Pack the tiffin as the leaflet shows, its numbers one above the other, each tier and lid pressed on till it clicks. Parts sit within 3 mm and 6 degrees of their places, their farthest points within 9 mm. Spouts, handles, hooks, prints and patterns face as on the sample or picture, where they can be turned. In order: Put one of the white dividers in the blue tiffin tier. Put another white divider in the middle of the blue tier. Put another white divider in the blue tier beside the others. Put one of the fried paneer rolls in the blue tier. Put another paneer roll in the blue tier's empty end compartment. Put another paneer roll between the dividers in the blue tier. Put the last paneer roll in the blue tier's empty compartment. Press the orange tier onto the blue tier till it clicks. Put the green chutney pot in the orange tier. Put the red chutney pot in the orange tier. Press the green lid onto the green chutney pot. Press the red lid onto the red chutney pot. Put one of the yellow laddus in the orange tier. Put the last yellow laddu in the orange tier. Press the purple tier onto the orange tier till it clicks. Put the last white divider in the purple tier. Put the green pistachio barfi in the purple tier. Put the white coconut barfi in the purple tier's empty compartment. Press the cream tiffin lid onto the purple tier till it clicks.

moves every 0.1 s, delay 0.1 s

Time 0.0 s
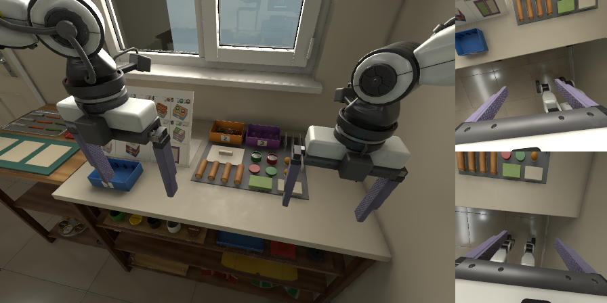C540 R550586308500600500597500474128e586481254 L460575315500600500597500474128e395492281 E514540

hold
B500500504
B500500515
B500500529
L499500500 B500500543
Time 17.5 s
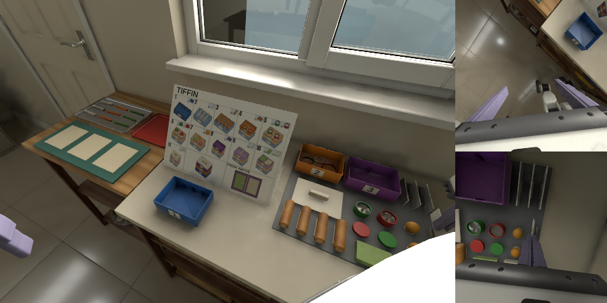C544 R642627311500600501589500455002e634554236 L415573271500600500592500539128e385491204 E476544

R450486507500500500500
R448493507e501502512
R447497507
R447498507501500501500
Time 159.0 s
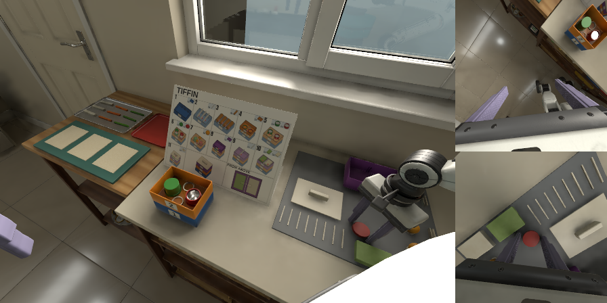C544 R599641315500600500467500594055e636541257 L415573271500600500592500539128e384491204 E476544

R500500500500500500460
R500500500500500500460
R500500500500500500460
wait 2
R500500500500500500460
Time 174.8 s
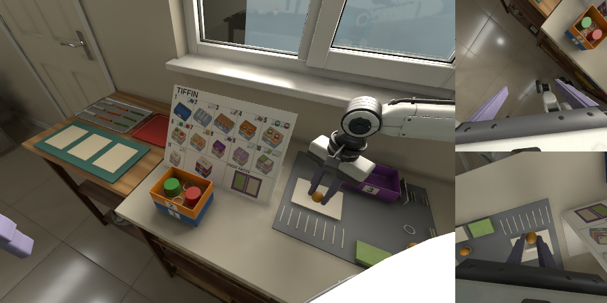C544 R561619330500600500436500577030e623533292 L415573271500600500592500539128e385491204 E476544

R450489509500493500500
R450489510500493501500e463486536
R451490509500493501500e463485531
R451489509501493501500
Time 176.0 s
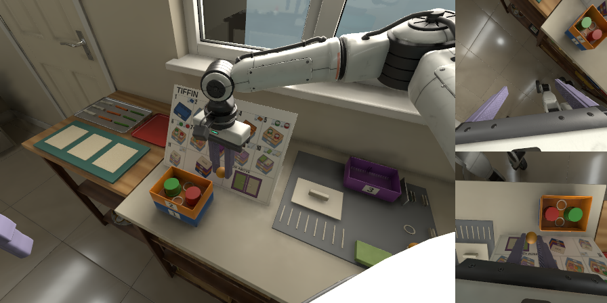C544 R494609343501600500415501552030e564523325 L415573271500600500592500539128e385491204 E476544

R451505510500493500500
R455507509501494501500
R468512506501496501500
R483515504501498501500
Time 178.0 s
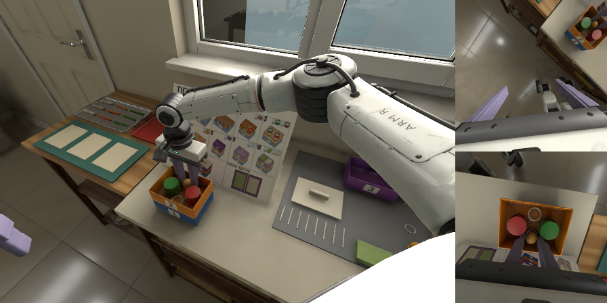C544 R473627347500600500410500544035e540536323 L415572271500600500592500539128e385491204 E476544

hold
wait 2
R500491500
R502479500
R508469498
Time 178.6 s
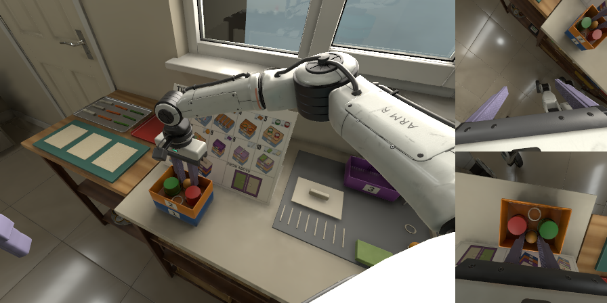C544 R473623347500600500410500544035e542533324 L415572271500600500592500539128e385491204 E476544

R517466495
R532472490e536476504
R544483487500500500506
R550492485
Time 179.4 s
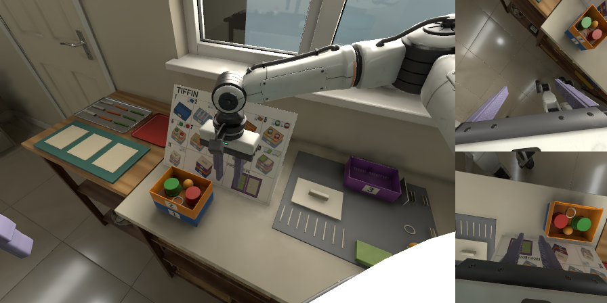C544 R510611335499600501410499544041e582524322 L415573271500600500592500539128e385491204 E476544

R552502485e546499482
R552502484
R552502484499500499500
R552501485
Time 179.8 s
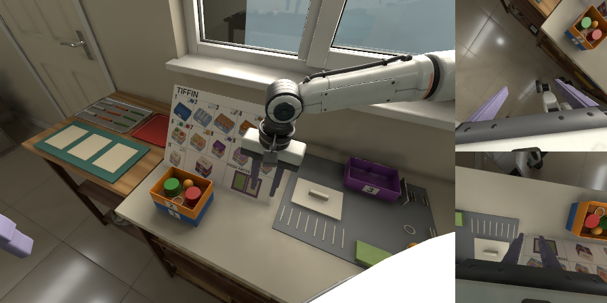C544 R533612328499600501410499544041e604526311 L415573271500600500592500539128e384491204 E476544

R552501485
R552502484
R552502484
R552502485
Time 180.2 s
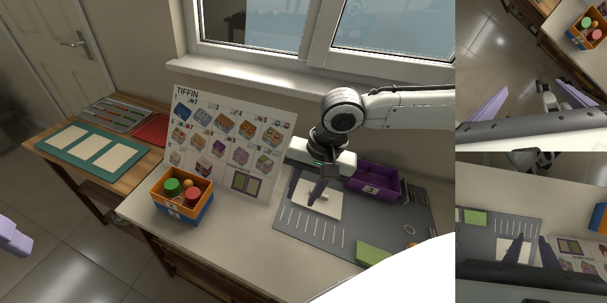C544 R553613322499600501410499544041e620531296 L415573271500600500592500539128e384491204 E476544

R551501485
R551501485e523523441
R552502484e516526439
R552503485
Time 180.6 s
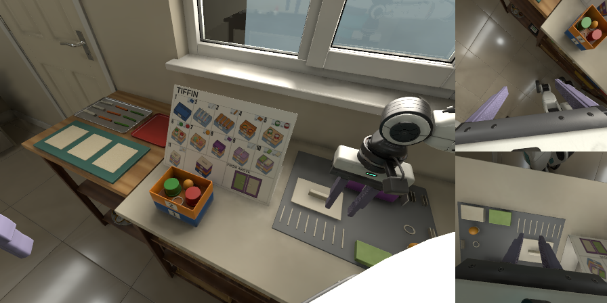C544 R579613314499600500410499544041e635544263 L415573271500600500592500539128e384491204 E476544

R552504485
R552507485
R551510485e497508452
R551513485e494507459
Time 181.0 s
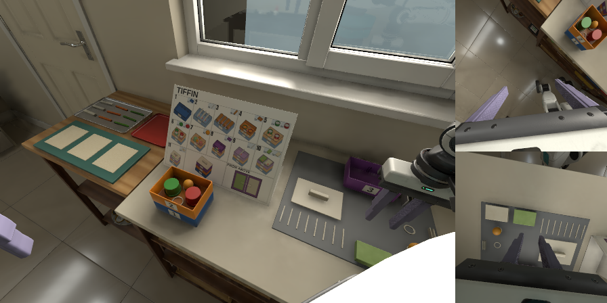C544 R602616307499600500410499544041e635549239 L415573271500600500592500539128e385491204 E476544

R550516486e493505466
R548517487e494500472
R545518487e494500478
R532519490
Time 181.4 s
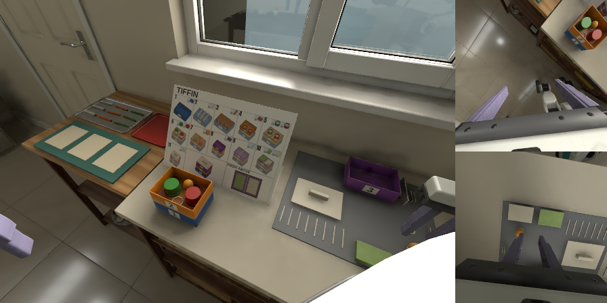C544 R623624300499600500410499544041e632551225 L415573271500600500592500539128e385491204 E476544

R517519495e500495497
R507512498
hold
hold
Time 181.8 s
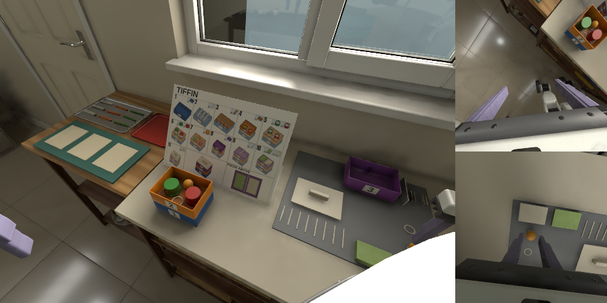C544 R628629298500600500410500544041e632549224 L415573271500600500592500539128e385491204 E476544

hold
R500507501e502494504
R500514502e504489507
R500515501
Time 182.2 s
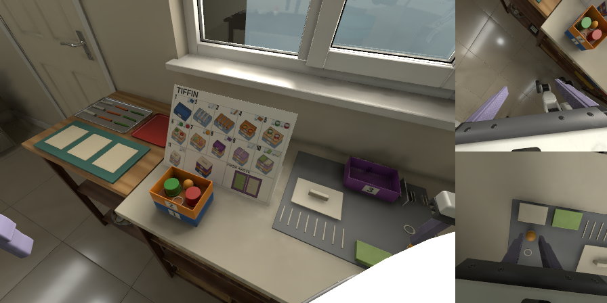C544 R628631299500600500410500544041e632548225 L415573271500600500592500539128e385491204 E476544

R500514500
R500513500
R500512501
R500510501
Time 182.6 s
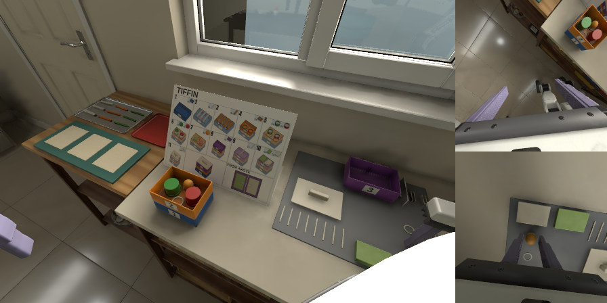C544 R628638299500600500410500544041e633547227 L415573271500600500592500539128e385491204 E476544

R500508500
hold
R500501500
R500500500500500500497
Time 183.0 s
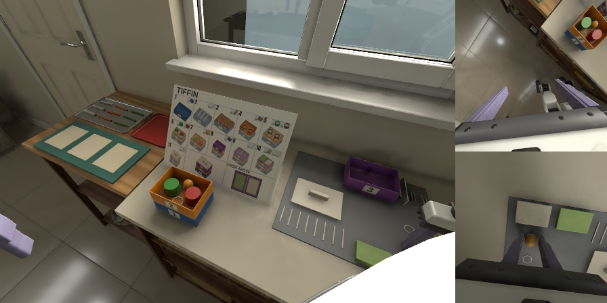C544 R628640299500600500410500544041e633547228 L415573271500600500592500539128e385491204 E476544

hold
hold
hold
R500500500500500500497
hold
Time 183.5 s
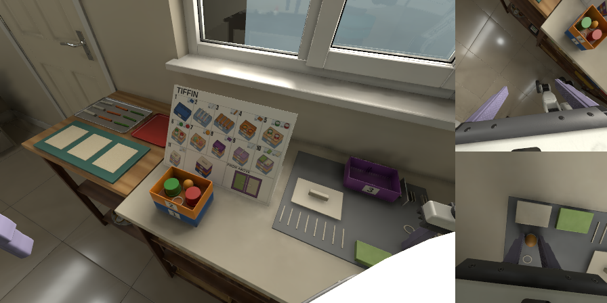C544 R628640299500600500410500544035e633547228 L415573271500600500592500539128e385491204 E476544

R500500500500500500497
hold
R500500500500500500497
hold
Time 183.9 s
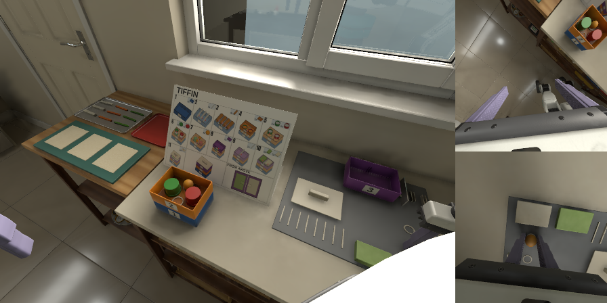C544 R628640299500600500410500544031e633547228 L415573271500600500592500539128e385491204 E476544

hold
hold
R500496500
R497492500
R486489502e500500500
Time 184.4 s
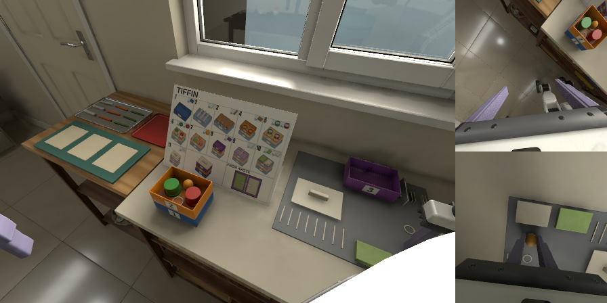C544 R627639299500600500410500544030e633547228 L415573271500600500592500539128e385491204 E476544

R474488505e501501505
R461487508e503501512
R452486509e504501520
R449486510e504502527
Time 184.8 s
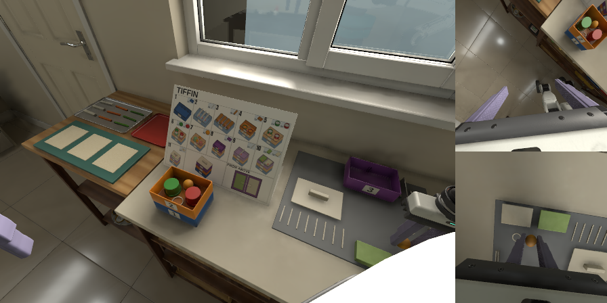C544 R611632302500600500410500544030e634547233 L415573271500600500592500539128e385491204 E476544

R448487510e504500534
R448487509e503498540
R448487509
R448487510e498484556
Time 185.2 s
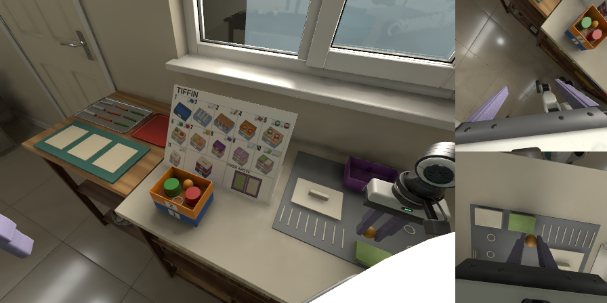C544 R588627307501600500410501544030e636546251 L415573271500600500592500539128e385491204 E476544

R448488510
R448489510
R447489510
R447489510
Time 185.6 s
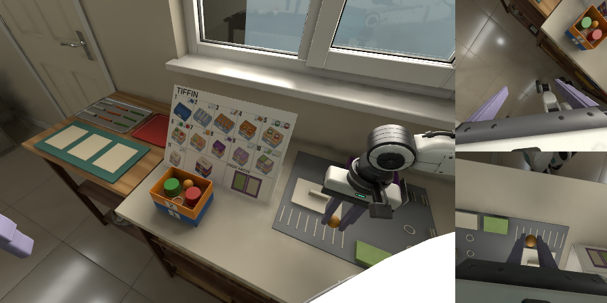C544 R564622312501600500410501544030e630538280 L415573271500600500592500539128e385491204 E476544

R447489510
R447489510
R448488510
R448488509
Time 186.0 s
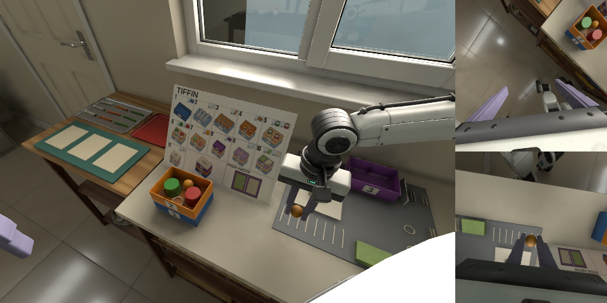C544 R544617316501600500410501544030e617531299 L415573271500600500592500539128e385491204 E476544

R448489509
R448489510
R447489511
R447490510
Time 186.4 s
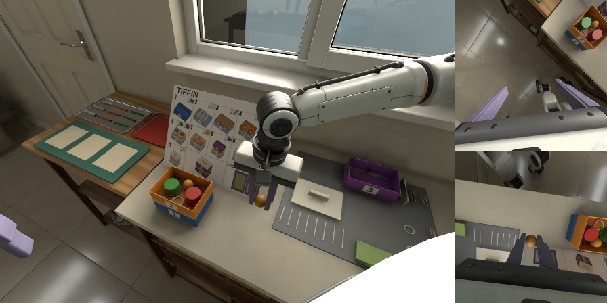C544 R518612321501600500410501544030e590525319 L415573271500600500592500539128e385491204 E476544

R448491510
R447493510e449495511
R447496510e448498508
R447500511e449501504
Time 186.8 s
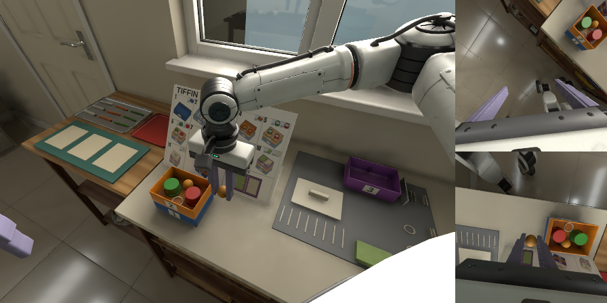C544 R494609326501600500410501544030e566524325 L415573271500600500592500539128e385491204 E476544

R448503511
R448505510
R451506510
R466512507
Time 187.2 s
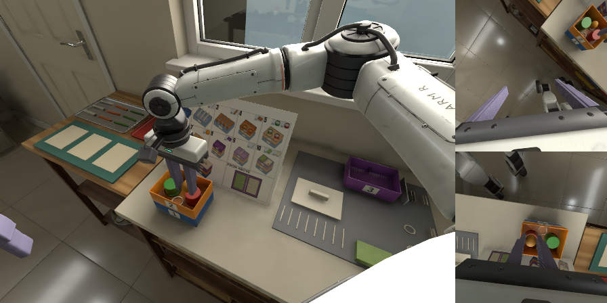C544 R471610330501600499410501544030e544527324 L415573271500600500592500539128e385491204 E476544

R481516505
R492511504
R498504502
hold
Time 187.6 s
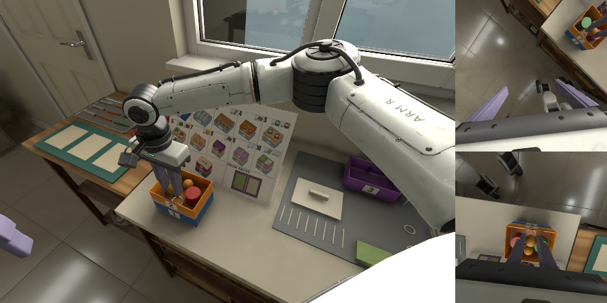C544 R465615332500600500410500544030e538531323 L415573271500600500592500539128e385491204 E476544

hold
R501506500
R501513499
R501518499
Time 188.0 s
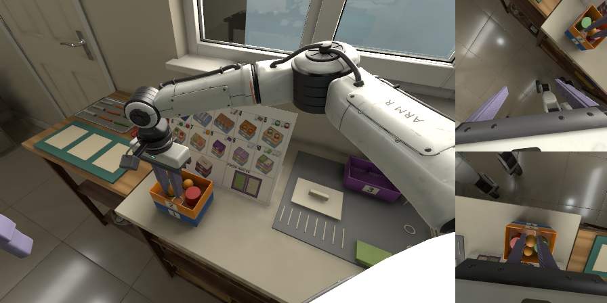C544 R466618331500600500410500544030e538532323 L415573271500600500592500539128e385491204 E476544

R500519500e496506499
R500519500
R500517500
R501513501
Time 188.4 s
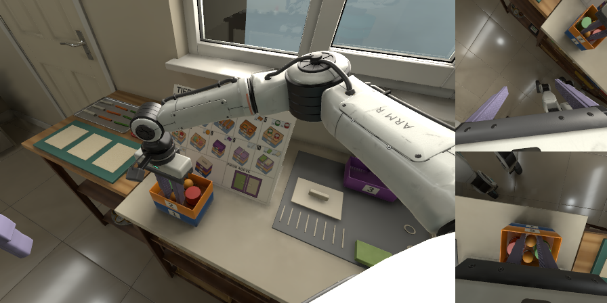C544 R466625331500600500410500544030e537534322 L415573271500600500592500539128e385491204 E476544

R500508501500500500505
R500504499
hold
R500501500
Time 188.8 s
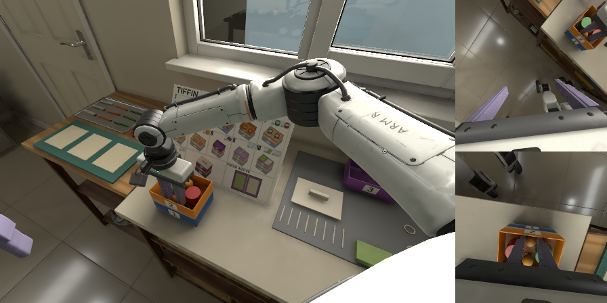C544 R466628331500600500410500544034e536537322 L415573271500600500592500539128e385491204 E476544

hold
hold
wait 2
R500491500
R502480500
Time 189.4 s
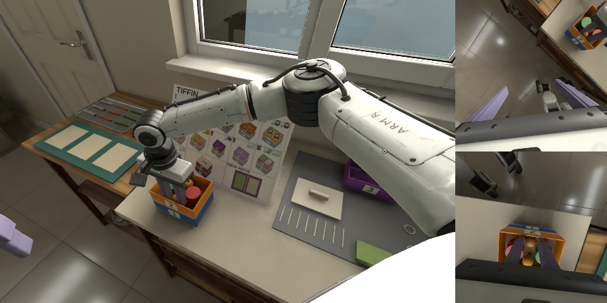C544 R466627331500600500410500544035e537536322 L415573271500600500592500539128e385491204 E476544

R510472499500503500500
R520468498500506500500
R532470497500510500500e536477506
R542473496500512500540e543478505
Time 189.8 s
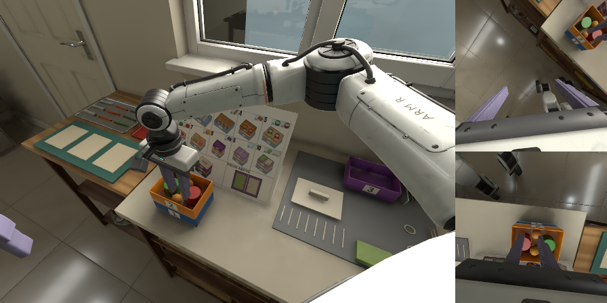C544 R472615331500600501413499550035e543531324 L415573271500600500592500539128e385491204 E476544

R547475495499513499540e547481502
R547477495499514499540e547482498
R548480497499514499540
R550482499499514499540
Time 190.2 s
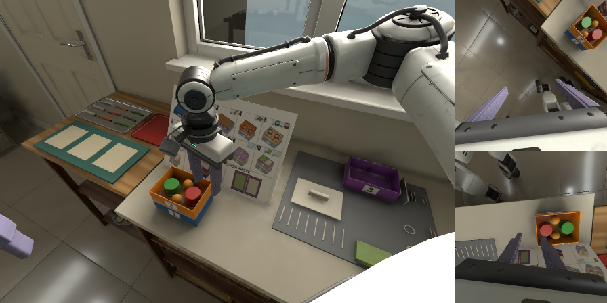C544 R492604328500600501425499567063e563522324 L415573271500600500592500539128e385491204 E476544

R551486502499514499540
R552491504499515500540
R553496506500515499540e549501482
R553499508500514499540e546503479
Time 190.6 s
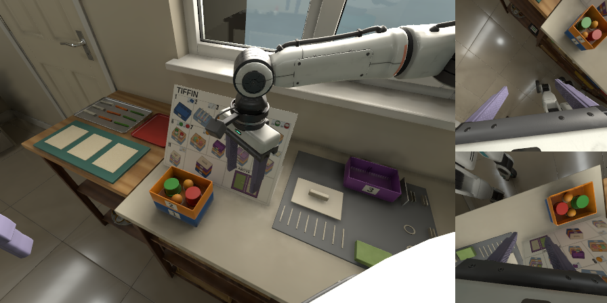C544 R518599330499600501445499583075e592520317 L415573271500600500592500539128e384491204 E476544

R552500509499513499540e543506477
R552501509499513499538
R552501510500513499500
R552500509500514499500
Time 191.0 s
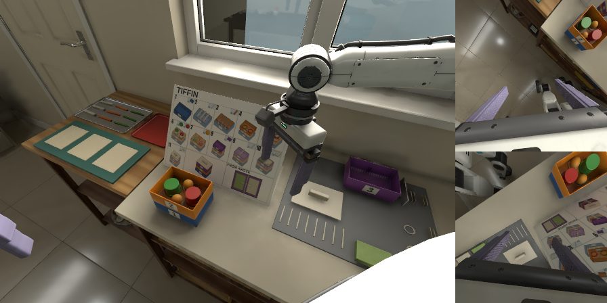C544 R542599333499600500463500593115e611525305 L415573271500600500592500539128e384491204 E476544

R552500509500514499500
R551501509500513499500
R552501510500514499500
R552500509500514499500
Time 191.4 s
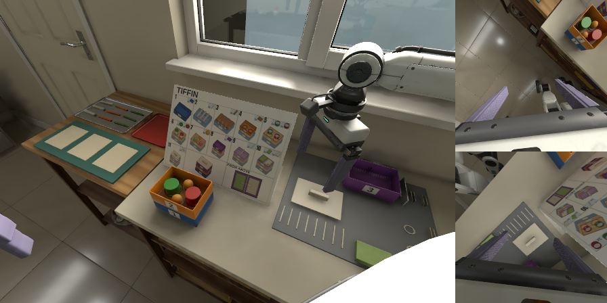C544 R562599337500600500481500598123e622530294 L415573271500600500592500539128e384491204 E476544

R552501510500514499500
R551504511500514499500
R550508512500514499500
R549512514500514500500
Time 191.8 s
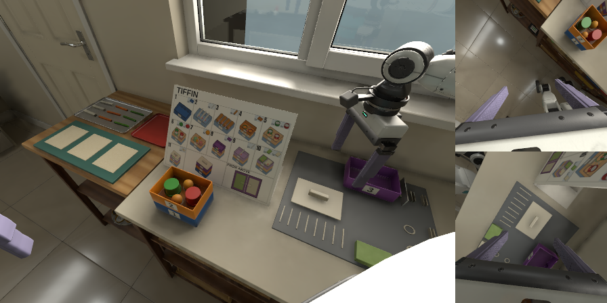C544 R585600341500600500503500600123e629535282 L415573271500600500592500539128e384491204 E476544

R546517517501514500500
R544520518501513499500
R543523519500513499500
R541525520500514499500
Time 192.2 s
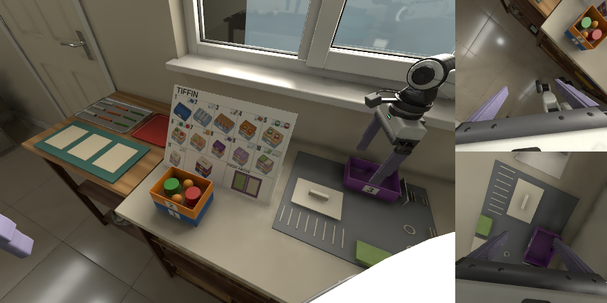C544 R606608348499600500524500597123e631537277 L415573271500600500592500539128e384491204 E476544

R540526520501514499500
R537525519501512499500
R526524514501508499500
R513522508501504499500
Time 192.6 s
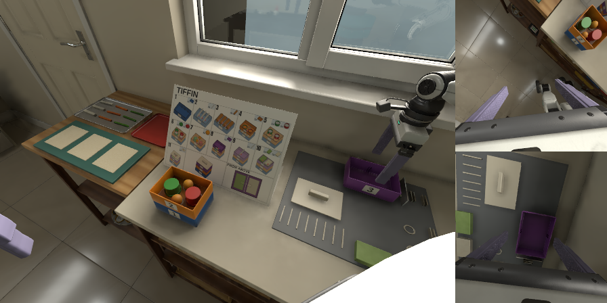C544 R623619356500600499543501590123e629536282 L415573271500600500592500539128e384491204 E476544

R504513503501502500500
hold
hold
R500500501
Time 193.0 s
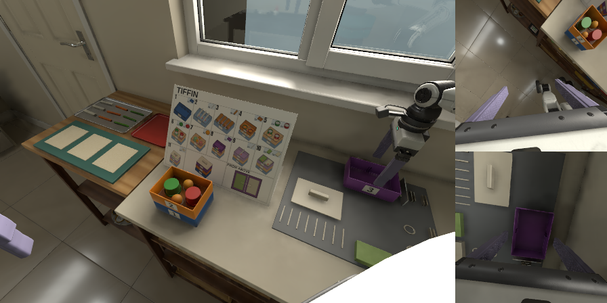C544 R626624357500600500545500589123e628536285 L415573271500600500592500539128e385491204 E476544

R500500501
R500501500
R499507500
R499513500
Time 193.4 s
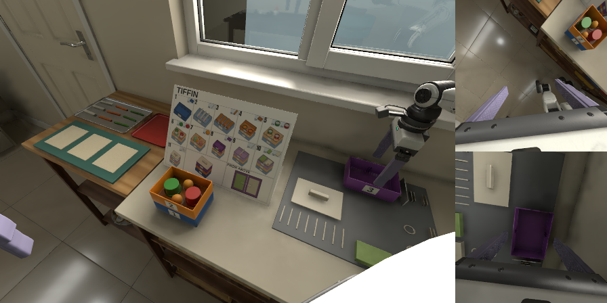C544 R626625357500600500545500589123e628536285 L415573271500600500592500539128e385491204 E476544

R500515501
R500515500
R500514500
R500513500500500499500
